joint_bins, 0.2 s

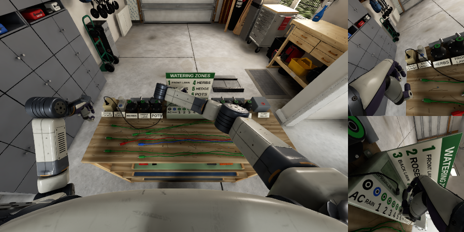R joints 64 1 -78 63 12 -101 49, 642 -64 988, -7 -62 -78, 99 -11 0, 13, tips 17 28 106, 18 67 106, 6 44 73, -10 40 65, -22 39 59. L joints 7 30 19 121 27 -97 21, 481 409 1049, 4 -10 -99, -93 -37 0, 10, tips 17 -29 107, 17 -65 108, 6 -43 74, -10 -40 66, -22 -39 60. Torso joints 820. Base. Head 0 53. Camera 124 0 1523, 60 0 -80, 0 -100 0

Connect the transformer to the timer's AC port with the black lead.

127 131 133 129 129 127 134 32 128 128 129 128 129 129 128 128 129 128 128 128 128 128 128 128 128 128 128 128 128 128 28 128 128 128 128 128 128 128 128 128 128 128 128 128 128 128 128 128 128 128 128 128
